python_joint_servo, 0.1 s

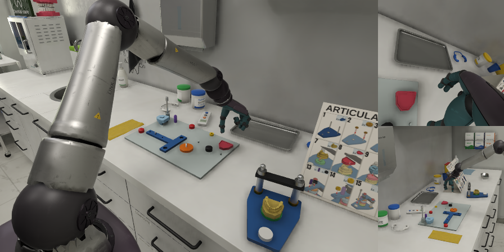R joints -26 46 -29 80 -4 30 43, 690 31 128, -2 1 -100, 86 -51 -2, 68, tips 15 5 124, 24 88 126, 6 89 125, -10 40 66, -21 39 60. Torso joints 680. Base. Camera -3 -321 549, 68 56 -48, 63 -78 -1
arm.servo_j([-0.462, 0.795, -0.515, 1.397, -0.066, 0.521, 0.758])
arm.gripper.move(0.068)
arm.move_thumb(0.015, 0.005, 0.124)
arm.move_index(0.024, 0.088, 0.126)
arm.move_middle(0.006, 0.089, 0.125)
arm.move_ring(-0.010, 0.040, 0.066)
arm.move_little(-0.021, 0.039, 0.060)
torso.move(0.680)
base.move(0.000, 0.000, 0.000)

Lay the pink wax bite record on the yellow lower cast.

arm.servo_j([-0.600, 1.022, -0.681, 1.197, -0.024, 0.720, 1.139])
arm.gripper.move(0.069)
arm.move_index(0.024, 0.089, 0.126)
